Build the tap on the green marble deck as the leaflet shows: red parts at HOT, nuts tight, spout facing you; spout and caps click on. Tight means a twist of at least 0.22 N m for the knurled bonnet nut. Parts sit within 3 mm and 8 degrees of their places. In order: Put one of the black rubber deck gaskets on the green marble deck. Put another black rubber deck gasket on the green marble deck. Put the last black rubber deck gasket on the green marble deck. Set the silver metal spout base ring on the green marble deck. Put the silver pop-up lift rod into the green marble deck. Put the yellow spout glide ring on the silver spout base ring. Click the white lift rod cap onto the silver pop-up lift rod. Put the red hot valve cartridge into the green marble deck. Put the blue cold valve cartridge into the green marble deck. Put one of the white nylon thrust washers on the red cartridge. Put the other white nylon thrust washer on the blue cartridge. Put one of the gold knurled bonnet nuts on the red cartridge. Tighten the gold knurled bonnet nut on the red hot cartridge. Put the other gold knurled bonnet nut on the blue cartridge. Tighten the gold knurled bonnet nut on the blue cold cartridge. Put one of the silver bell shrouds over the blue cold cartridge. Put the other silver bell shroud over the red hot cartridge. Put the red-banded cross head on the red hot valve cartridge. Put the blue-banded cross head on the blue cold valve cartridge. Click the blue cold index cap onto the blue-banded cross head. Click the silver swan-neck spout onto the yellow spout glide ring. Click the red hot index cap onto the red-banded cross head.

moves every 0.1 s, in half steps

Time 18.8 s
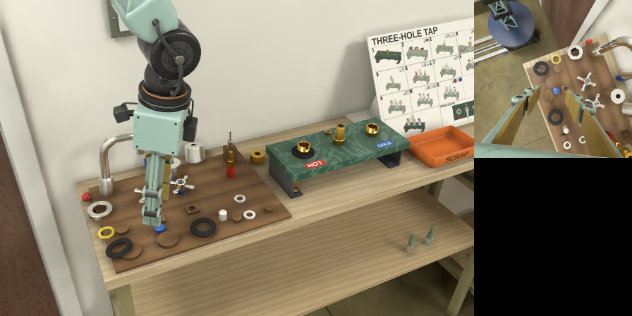C535 R459657433485599502508499600070e418473394

R423512450500518512500
R435516460499516509500
R452522472498512508500
R471524486499506506500
R487520495
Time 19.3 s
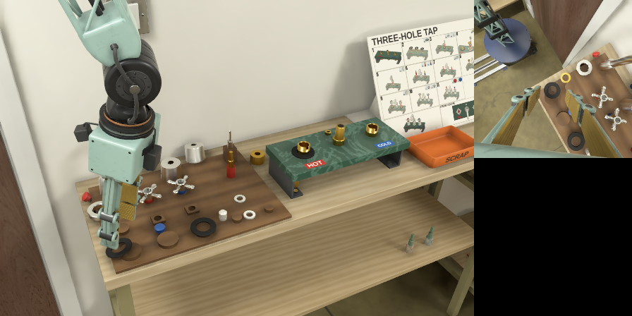C535 R441662422480598505523499597070e418471391

R496510500
hold
R500502500499500502500
hold
hold
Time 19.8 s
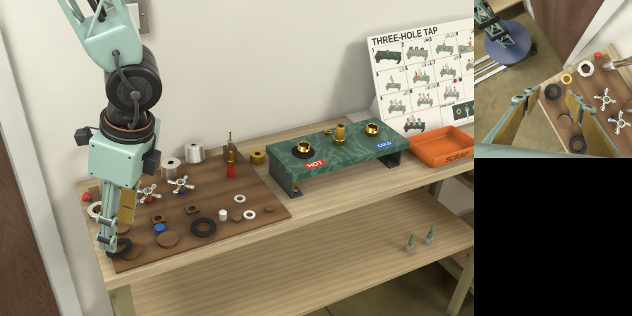C535 R440663422479598505523500597070e419472392

R499506502
R496512502
R492526502
R489534503
R491536504
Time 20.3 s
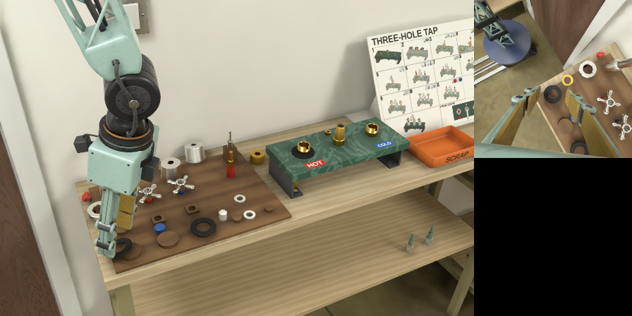C535 R439668422478598505523500597070e421476394

R494530503
R497518501
R498508499
R498502499
hold
